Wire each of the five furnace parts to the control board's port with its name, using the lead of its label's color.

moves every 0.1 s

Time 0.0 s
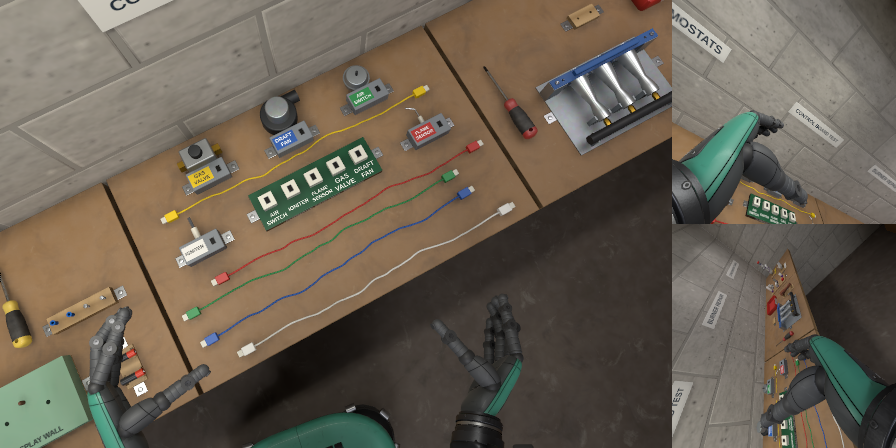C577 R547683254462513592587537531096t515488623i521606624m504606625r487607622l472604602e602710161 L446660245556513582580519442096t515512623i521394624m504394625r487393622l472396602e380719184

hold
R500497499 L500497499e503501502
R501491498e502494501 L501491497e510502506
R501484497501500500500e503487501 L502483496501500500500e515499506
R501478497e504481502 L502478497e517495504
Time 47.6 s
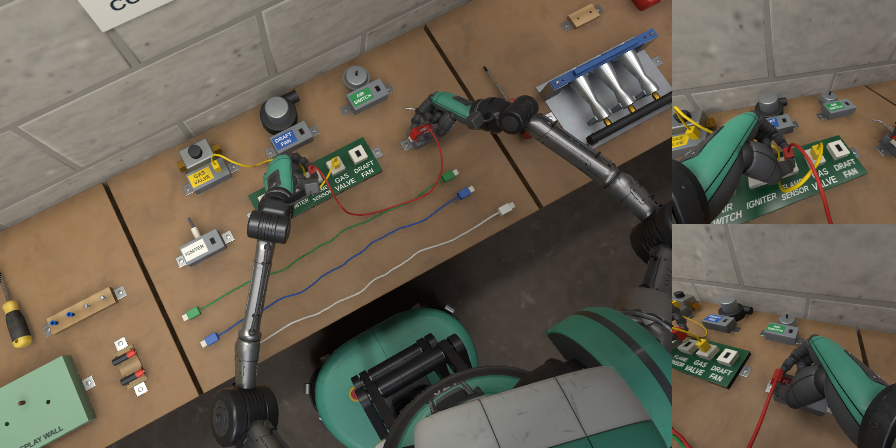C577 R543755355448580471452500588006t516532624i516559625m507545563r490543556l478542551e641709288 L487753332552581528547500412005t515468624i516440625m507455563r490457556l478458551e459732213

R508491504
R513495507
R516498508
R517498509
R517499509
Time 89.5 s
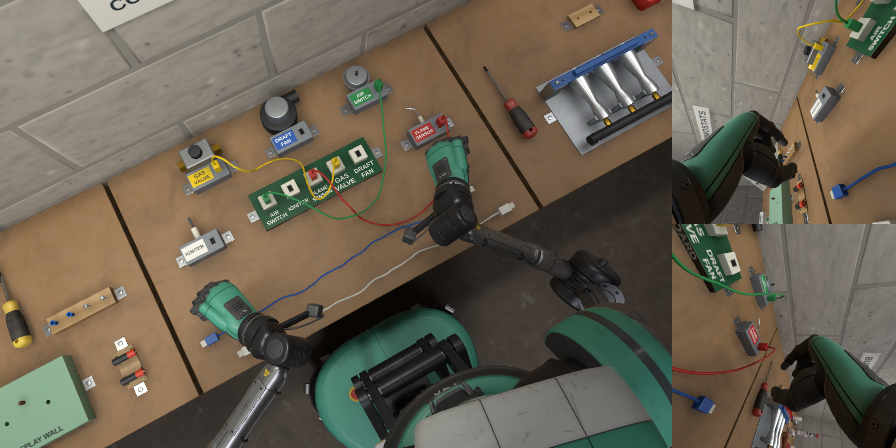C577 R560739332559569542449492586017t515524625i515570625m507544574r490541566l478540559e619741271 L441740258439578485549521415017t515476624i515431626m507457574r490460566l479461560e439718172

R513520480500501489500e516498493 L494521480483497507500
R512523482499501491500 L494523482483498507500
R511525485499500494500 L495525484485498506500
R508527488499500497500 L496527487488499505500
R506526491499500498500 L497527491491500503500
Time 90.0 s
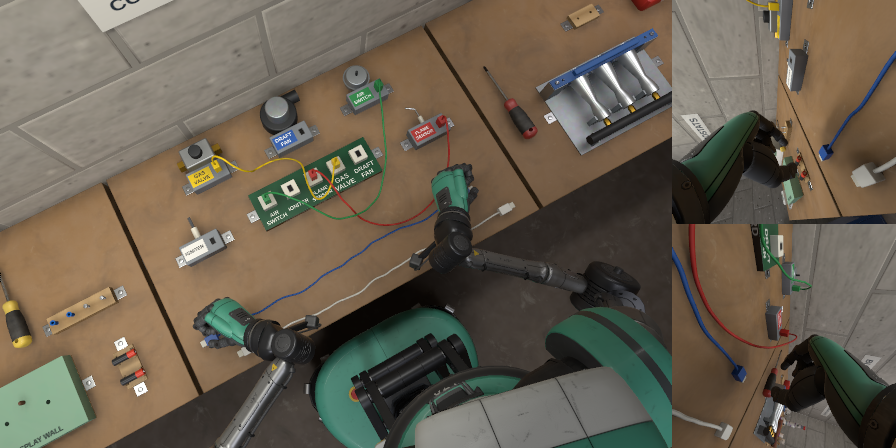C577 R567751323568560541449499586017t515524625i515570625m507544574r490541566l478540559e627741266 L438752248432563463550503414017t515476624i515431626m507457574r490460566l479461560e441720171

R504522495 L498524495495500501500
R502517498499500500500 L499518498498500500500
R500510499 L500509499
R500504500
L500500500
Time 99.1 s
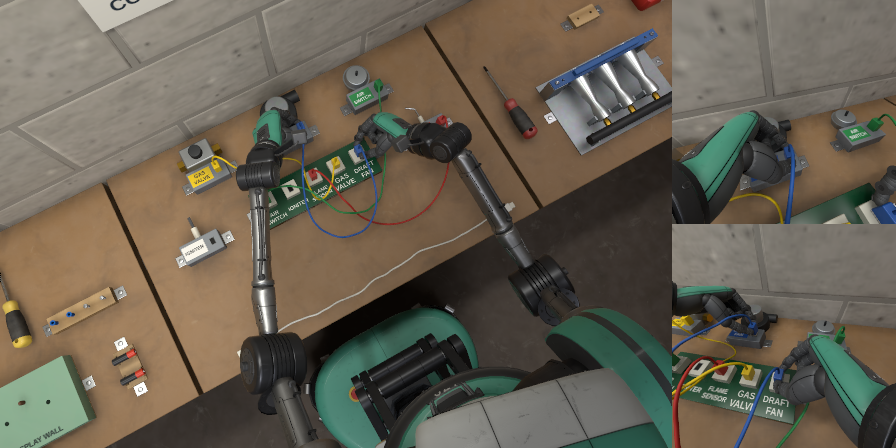C577 R512756344445580475462504593003t515535624i517562626m507545562r490543556l478542551e598745271 L480756357551581530546504411005t516468624i517441626m507455563r490457556l478458551e473722236

L500506501500501500500t502468486i505532484m500500501l501501501
L500508501501502501500t504461480i508538477
L500509501501503501500m499500500
L500510501501503501500i509539477
Li508539477l500499499
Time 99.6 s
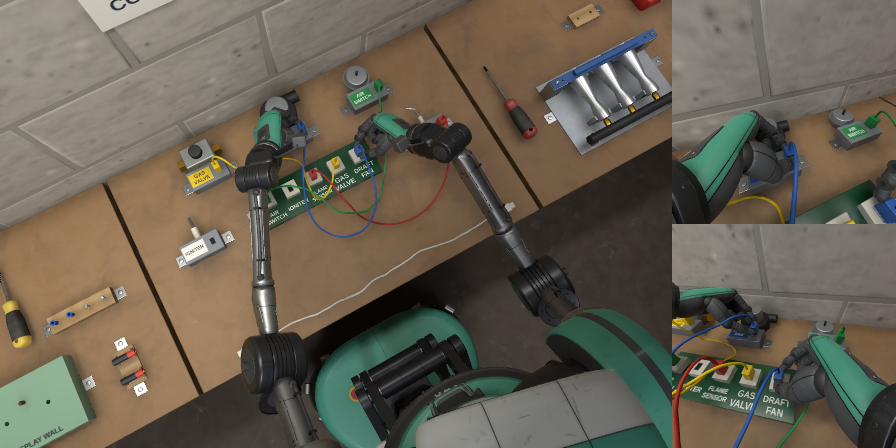C577 R513756344445580475462504593003t515535624i517562626m507545562r490543556l478542551e598745271 L480757357551581530543507410003t518467624i516441626m506455563r490457556l479459551e473721237

hold
hold
hold
R499504500t501515495i501484495m500500501l500500501 L500506500t500480493i504522491
R499502500t501506498i500492498m500499505r500499502l500500503 L500503500t499500500i500501500
R500501500t500495499i499501499m499499509r500498505l500499505 L500502500t500501500i500499500
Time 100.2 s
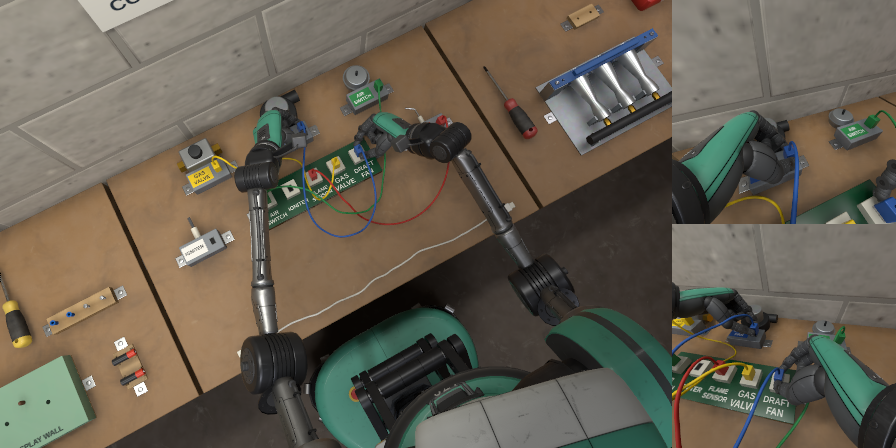C577 R512756344446580474462504593004t515534624i516563626m507544566r490542557l478542552e598745271 L480757357551581530543507410006t518469624i516440626m506455563r490457556l478458551e473722236

R500501500t500492500i499504500m500499506r500498509l501498504 L500501500t500501500i500499500
Rt501492500i499505500m500500503l500499503 Lt500501499i500498499
R500498500501499499500i499504500m500500502 L501498500499500502500t500502499i500498499
R499492500504497495500t500498500i499501500r500500502l500500502 L502492500496499505500t499506500i500492499m500500502r500502503l500500502
R497487500506496491500m500500502 L503487501494498508500t498505501i499494500m500501507r500503504l501502505
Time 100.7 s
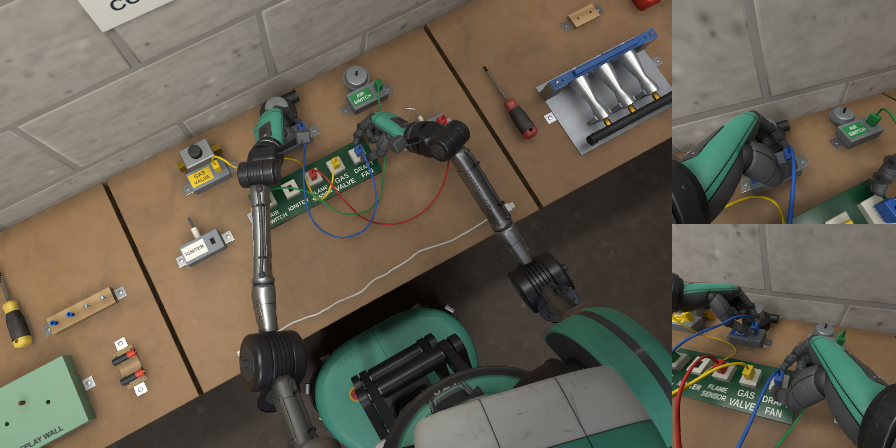C577 R512755344451583476460503592014t515526624i515568626m506543572r490540566l478540557e598744272 L480756357547584527543505410013t518473624i516434625m506456564r490458558l478458552e473721237

R497486499507495489500t500501500i500499500m500500502 L503486502492497510500t498502501i499497500m500500505r500502507l500502503
R497488499508494488500t500503500i500496500m500500503l501499502 L502488502491497510500t498497500i500503500m500501509r500501507l501502507
R497492500507495489500t500504500i501494500 L502490501492497509500t499493500i500505500m500500506
R498495500506496491500t500504500i501494500 L502494501494497508500t499494500i500505500r500500503
R499497499504497494500t500504500i501494500 L501497500496498505500t499495500i500505500
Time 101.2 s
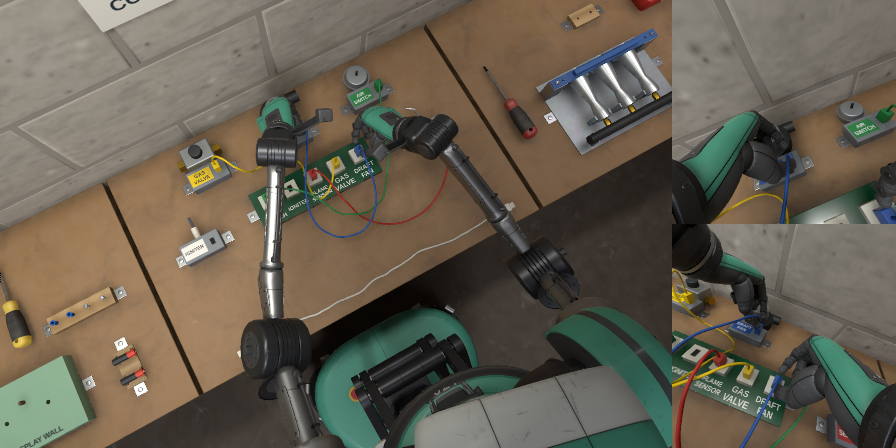C577 R511750344469594483452500588007t515530624i516562626m506543575r490540566l479539559e597740278 L481751358531594517548501412007t515469625i515437626m506457574r490460566l479461560e475714242

Rt500503500i501494500 Lt500496500i501505500
Rt499504500i500494500 Lt500495500i501505500
Ri500494500 Lt500495500i500505500
Rt500504500i501494499 Lt500495500i500505500
Rt501504500i501495499 Lt500495500i500505500
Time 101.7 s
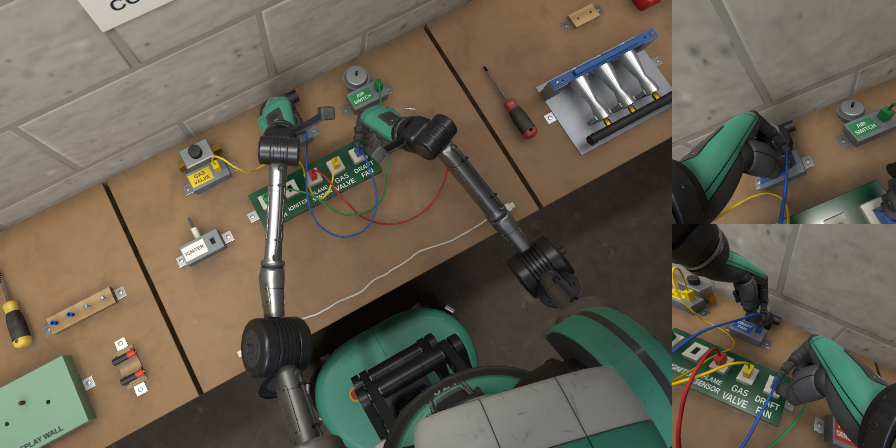C577 R511750344470594484452500588000t515535624i517553626m506543575r490540566l479539559e597740279 L481751358530594517548500412000t515463625i516444626m506456574r490460566l479461560e475713243

Rt500504500i501494499 Lt500495500i501506500
Rt500505500 Lt500494500i501506499
Rt500505500 Lt500492499i501507498
Rt500506500 Lt500493499i501504499
Rt500505498m500500499 Lt501489496i502511497m500500499r500500499l500500499
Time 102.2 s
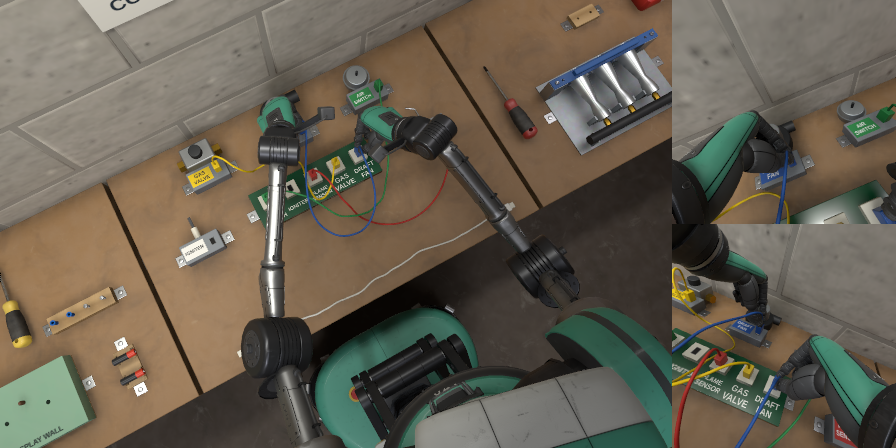C577 R512750344470594484452500588000t515538625i517553626m506543575r490540566l479539559e597740279 L481751358530594517548500412000t515461626i517446626m506456574r490460566l479461560e475713243

Rt501512496i502487496m500500498r500500498l500500499 Lt501483493i503517493m500500497r500500497l500500497
Rt502518493i503481492m500500497r500500497l500500497 Lt502479491i504522491
Rt502520493i504480492m500500497l501500497 Li503521491m500500497r500500497l501500497
Ri503481492m500500497r500500497 Lm500500497r500500497l501499498
Rm500500497r500500497l501501498 Lm500500497r500500497l501499498
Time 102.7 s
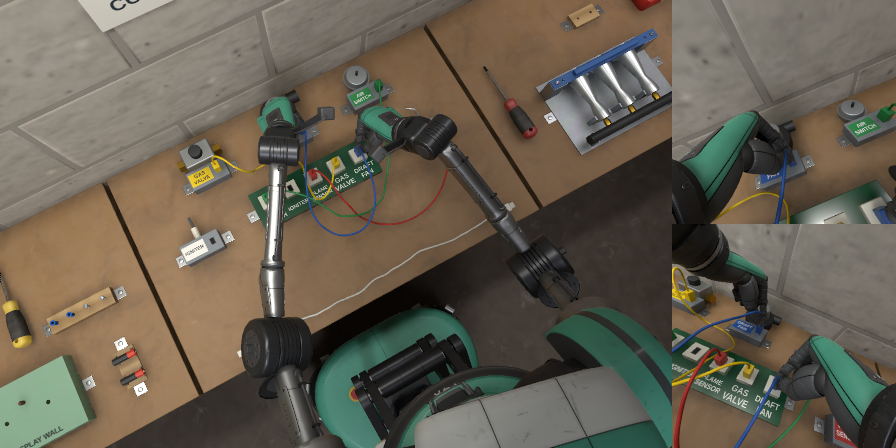C577 R511750344470594484452500588000t515539625i517550625m507543570r490540563l479539556e597740279 L481751358530594517548500412000t516459625i517448626m506456569r490460562l479460556e475713243

Rt502520493m500500497l500500498 Lm500500497r500500497l500500498
Ri504481492m500500497r500500497l500500498 Lm500500497r500500497l500500498
Rm500500497l500500498 Lm500500497l500500498
R500501500t502520492m500500497r500501497l500501498 Lm500500497r500499498l500499498
Rm500500497l500501498 L501501500m500500497
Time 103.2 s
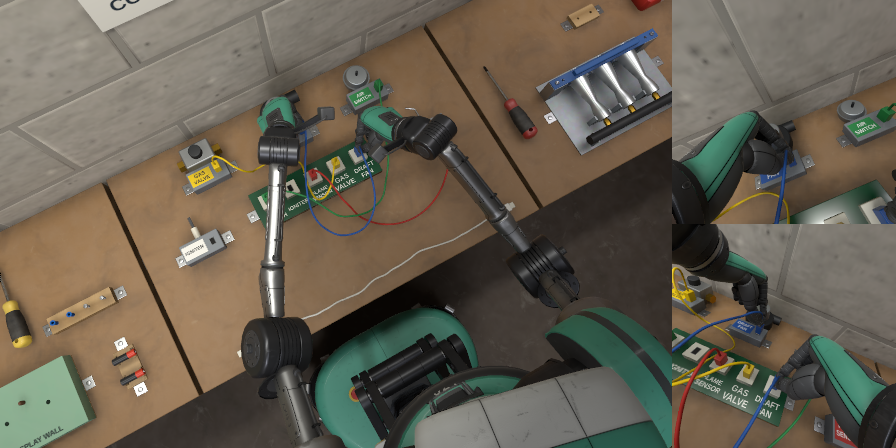C577 R511750344470594484452500588000t515539625i517550625m507543566r490540558l479540553e597740279 L481751358530594517548500412000t516459625i518448626m506456565r490460558l479459552e475713243

R500502500r500501498 L501502500m500499498r500499498l500499499
R500503500m500501498l500501499 L500503500r499499499l500499499
R500506500r499501499l500501499 L500506500m500499499
R500509501m500501499 L499509500r499499499
R500512501m500501499r500501499 L498512500r500498499
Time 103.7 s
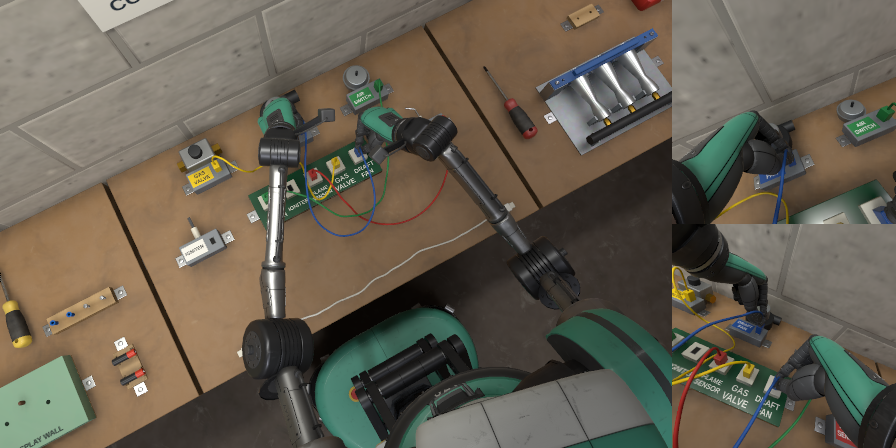C577 R512751344469594484452499588000t515538625i517549625m507545563r490541557l478542551e597740279 L481752358530594518548501412000t516459625i518449626m506455563r490458556l478458551e475714243

R500515502t502522492r500501499 L497514500
R500517502 L497517500
R500519502r500501499 L497520501
R500521502 L497524501
R500522503 L497526501
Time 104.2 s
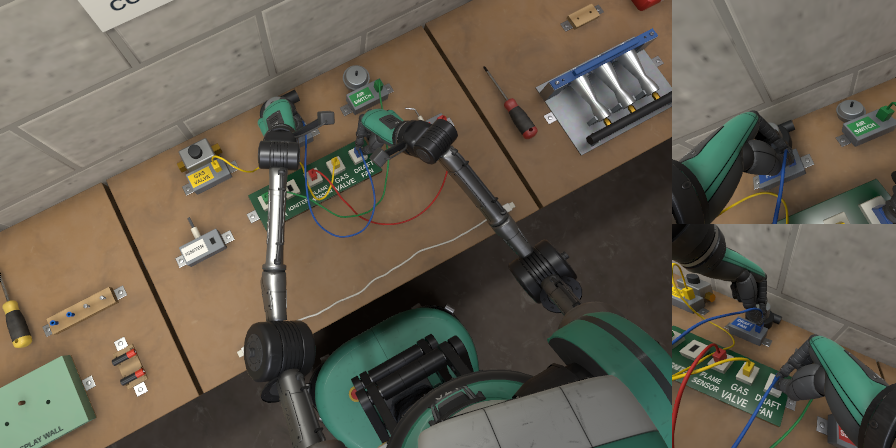C577 R512753344468594486452497588000t515538625i517549625m507545562r490543556l478542551e597740278 L481752357531593519547502412000t516461625i518449626m506455563r490457556l478458551e476714243

L497527501
R500520502 L497527501497500501500
hold
hold
L496522502
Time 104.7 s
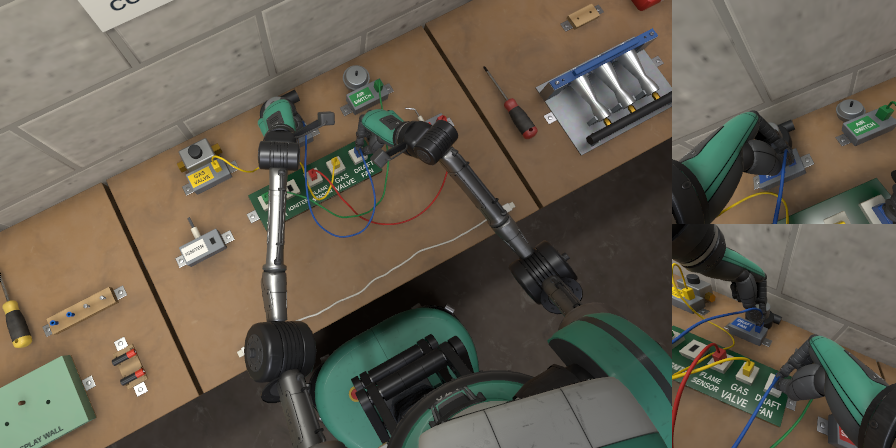C577 R512753344468594486452497588000t515538625i517549625m507545562r490543556l478542551e597741278 L481752357531593519547502412000t516461625i518449626m506455563r490457556l478458551e476714243

L495517503
L494517504
L495518504
L496523503
L497526503
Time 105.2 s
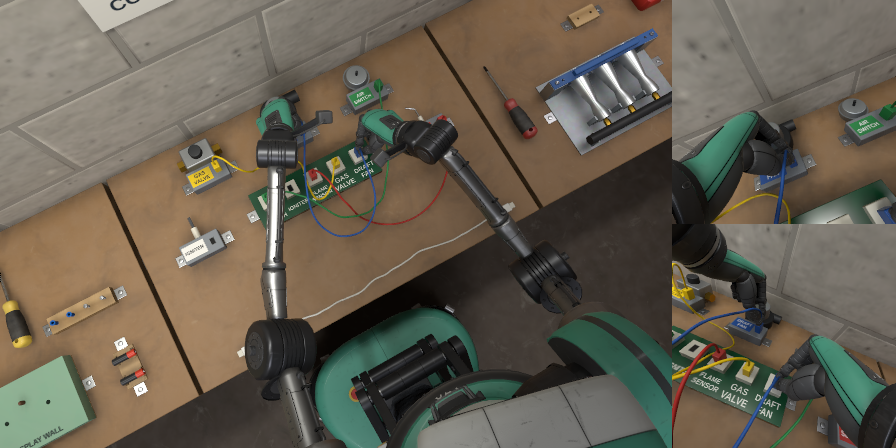C577 R512753344468594486452497588000t515538625i517549625m507545562r490543556l478542551e597741278 L480753358530594518547502412000t516461625i518449625m506455563r490457556l478458551e476713244

L498526501
L499527500
hold
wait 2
R499513502t502519493i503485493m500500501r500500501 L499517500t501482493i502516493m500500501r500500501
R499506501t501507497i501497498m500499505r500499504l501498502 L499509500t500493497i500504498m500501505r500502503l501501503
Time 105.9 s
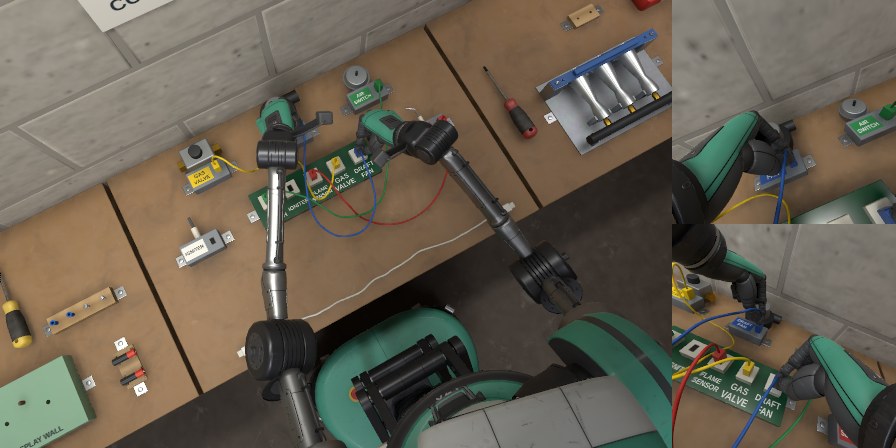C577 R512753344468594485452497588000t515539625i517550625m507545563r490543556l478542551e597741278 L480753358530594518547502412000t516460625i517449626m506455563r490457556l478458551e476713243

R499503501t500494499i499511500m500498510r500498508l501498505 L499504501t499507499i498490500m500499507r500501505l501503505
R501501500499500499500t500489499i498516500m500500508r500499505l501498508 L498500500t500511500i498485500m500501509r500502505l500502504
R504492501502500501500t500488500i498517500m500500506l500499506 L496490497502500502500t500513500i498484500m500501507
R507479502505500503500t500492500r500500502 L494479495506500504500t499510500i499491500r500500502l500500502
R510472502510500503500t500498500i500503500 L492473491509499507500t500503500i500498500r500500502e480509483
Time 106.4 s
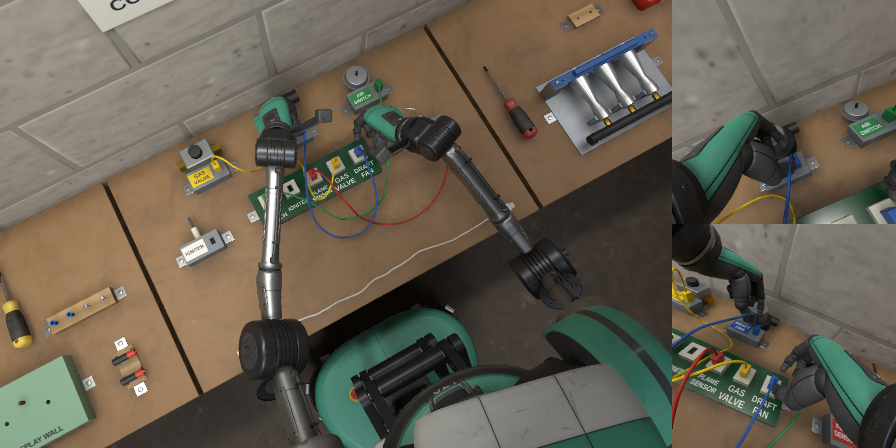C577 R513748345468594487452495588013t515527624i515567625m507544573r490541563l479539559e599741278 L479749357528594520547505412013t515473624i515434625m506456574r490459562l478461556e473715241

R513471501515500502500t500497501i500502501m500500501l500500501 L491471487510499510500t500501500i500499500r500500502
R513474499517501499500r500500502 L493475483508499514500t500501500i500497500r500500502l500500502
R514478497517503495500t500498500 L495479480504498517500r500500502
R516483494516504491500 L495484474500496519500r500500502
R519486493514504488500r500499501 L495487468498495519500l501500501
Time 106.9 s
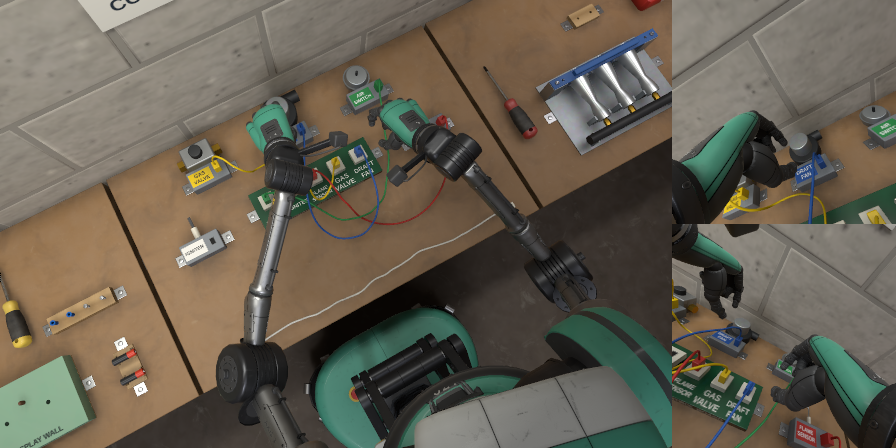C577 R521735345473595516454472584017t515525624i515569626m507544574r490541566l478539560e606741276 L474736348501595531546527415016t515475624i515431625m506456574r490459565l478461559e463720232

R522489491512505486500 L495490461495495518500
R525491489510505485500 L494492455492494516500
R527494488508505483500 L493494450490494515500
R528496487506506483500 L494497448489494515500
R529498487505505483500 L494498447488495514500e484498484
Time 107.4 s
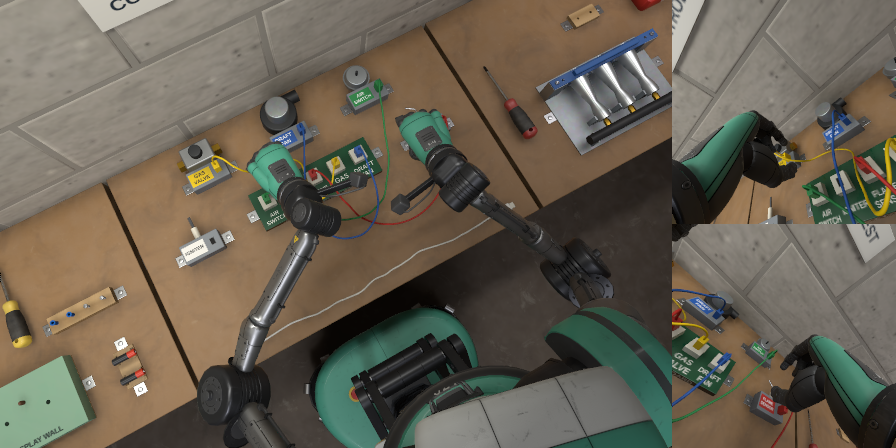C577 R536731340502594535454470583017t515525624i515569626m507544574r490540566l479539560e613739277 L470732323470594518545531416017t515475624i515431625m506456574r490459566l479461559e456722223

R529500487504505483500 L493500446487495512500e484496484
R529502487503504483500 L493502446486495512500
R529503486502504484500 L493504447486496511500
R528505487501504485500 L494505450487496510500
R526506488501503485500 L495506454487497509500e482485487
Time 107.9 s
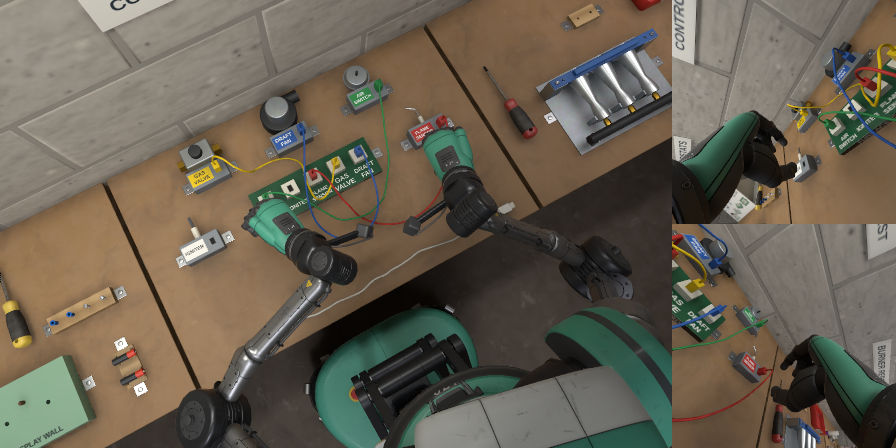C577 R552731334531586539453478585017t515525624i515569626m507544574r490540566l479539560e622736278 L466732294450586496546523414017t515475624i515431625m506456574r490459566l479461559e448721213

R522506491501502488500 L498505464489498507500e469452497
R516505493501501491500 L495505473492498505500e468435502
R512505495500501493500 L493505477493497504500e479445502
R511505495500501494500 L494505479494498503500e488459501
R511504495500501494500 L496504481495498503500e493465502
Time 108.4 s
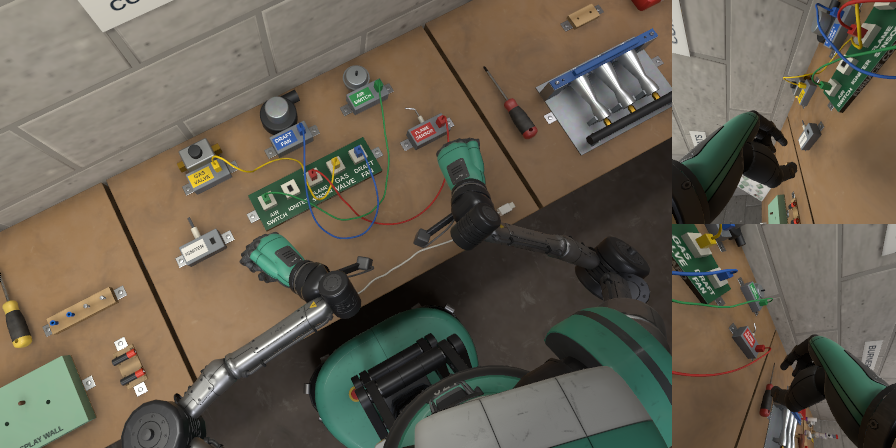C577 R562734330546579540452485586017t515525624i515569626m507544574r490540566l479539560e628734277 L463735278441579483546516413017t515475624i515431625m506456574r490459566l479461559e436697212

R515507493500501492500 L496506475493498504500e495463502
R523511489501501489500 L495511463490498506500e496455502
R530518486501501486500 L493517453488499508500e501456504
R532522484501501485500 L492521451488499509500e504464507
R531525482500501487500 L492525454489499508500e507478510
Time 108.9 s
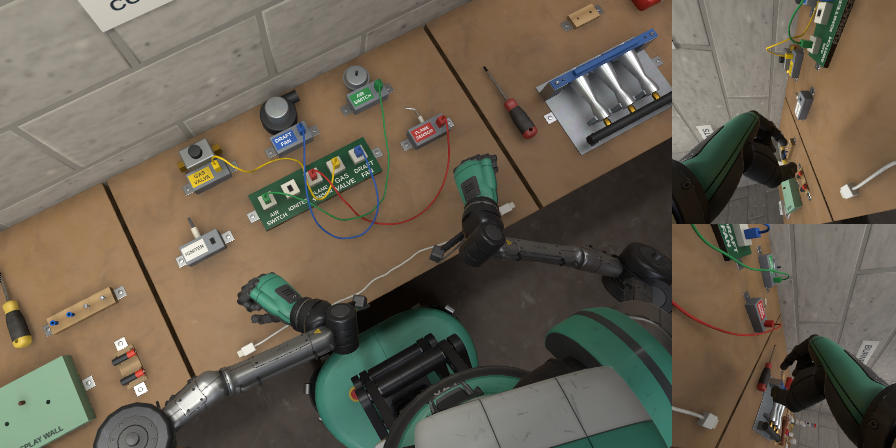C577 R575741324562567540451493587017t515525624i515569626m507544574r490540566l479539560e639729273 L460742257433567470547507412017t515475624i515431625m506456574r490459566l479461559e435676213

R530529481500501490500 L493530459491499505500e505495508
R526530481499500493500 L494531467493499503500e502505506
R520529483 L496529478e501511505
R514524486499500499500 L498524488498500500500
R509519488 L499519494
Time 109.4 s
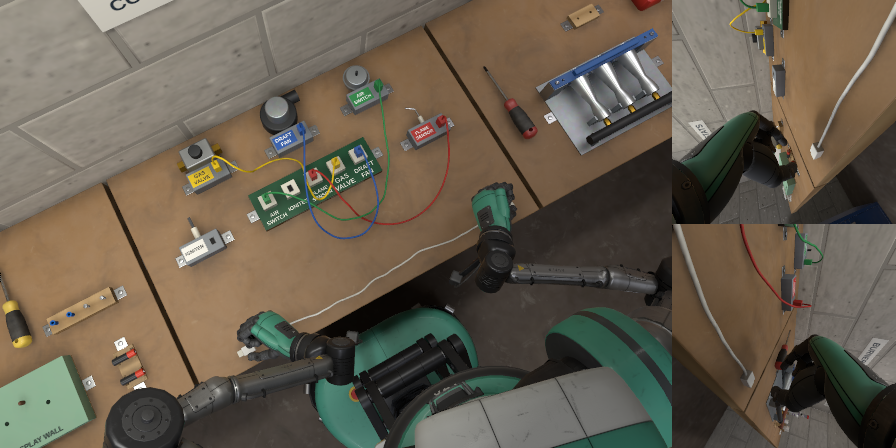C577 R588755315569560540451499587017t515525624i515569626m507544574r490540566l479539560e651722266 L456756242429560462547501412017t515475624i515431625m506456574r490459566l479461559e436678216

R505513492 L500513498
L500506500
hold
R500500500
hold
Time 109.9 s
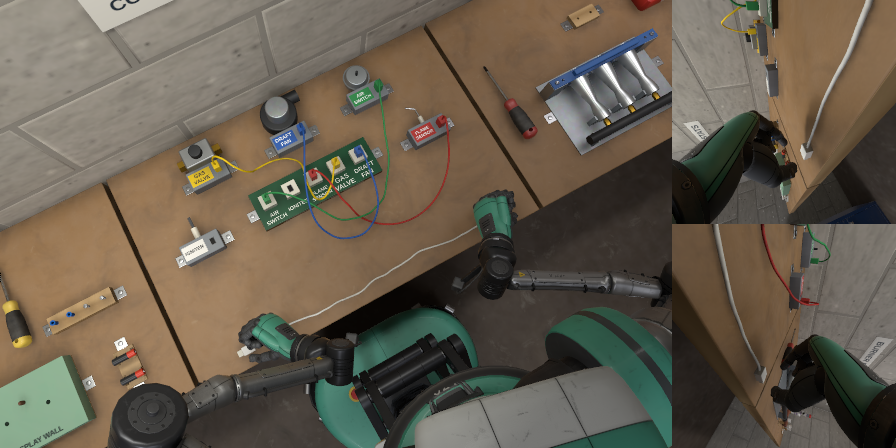C577 R589759313569560539451500587017t515525624i515569626m507544574r490540566l479539560e653721264 L456760241429560462547500412017t515475624i515431625m506456574r490459566l479461559e437680217

R500503500500501500500 L500503499
R500509500500502500500e496504501 L500509499500500499500
R501515500499503499500 L499514499
R501516500 L499516499
R500513500500501500500t500504500i500494500 L500514500t500495500i500504500
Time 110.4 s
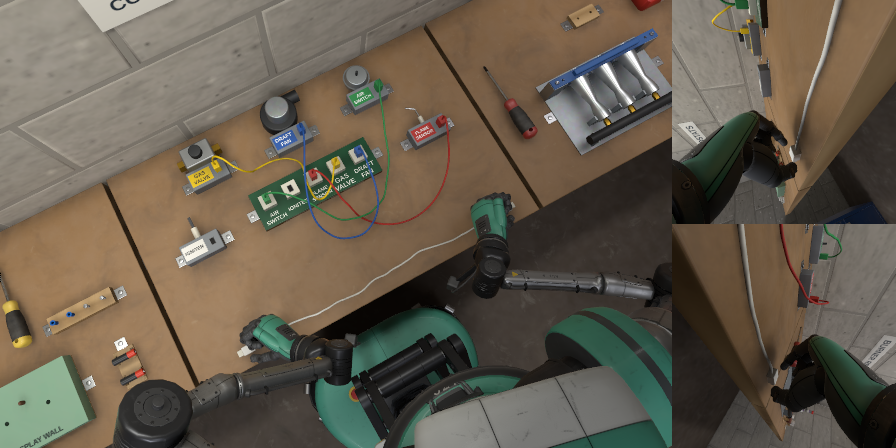C577 R590765313571560536454501589017t515525624i515569626m507544574r490540566l479539560e651724264 L456766241430560462547500412016t515475624i515431625m506456574r490459566l479461559e437683217

R500510500 L501510500
R500507499t500504500i500494500 L500506500t500495500i500504500
Rt500504500i500494500 Lt500496500i500504500
Rt500504500i501494500 Lt500496500i500504500
R500500500i501493500 Lt500496500i500504500
